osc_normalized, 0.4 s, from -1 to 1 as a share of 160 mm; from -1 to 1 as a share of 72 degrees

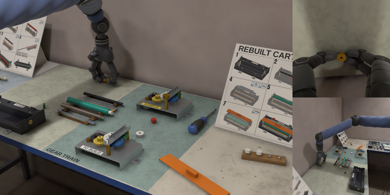R 869 238 2, 1 0 -100, -18 98 -1, 27, tips 0 -26 159, 15 24 160, -15 24 160. Base. Camera 30 -1209 727, 53 73 -44, 80 -60 -4

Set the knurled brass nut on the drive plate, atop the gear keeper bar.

[0.000, 0.000, 0.000, 0.000, 0.000, 0.000, 0.82, 0.000, 0.038, -0.001, 0.000, -0.048, 0.005, 0.000, -0.048, 0.006, 0.000, 0.000, 0.000]
